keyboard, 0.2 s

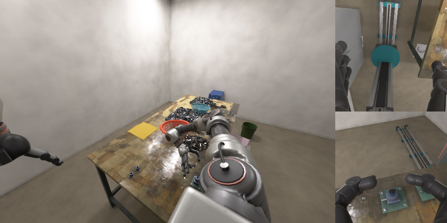R 180 606 509, 65 42 -64, -70 -1 -72, 40, tips 0 -30 129, 23 103 129, 0 28 131, -23 102 129. L -403 324 219, 0 100 0, 54 0 84, 126, tips 0 76 145, 23 -74 147, 0 -74 147, -23 -74 147. Base. Camera 776, 0 44 90, 100 0 0

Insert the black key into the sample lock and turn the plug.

esc
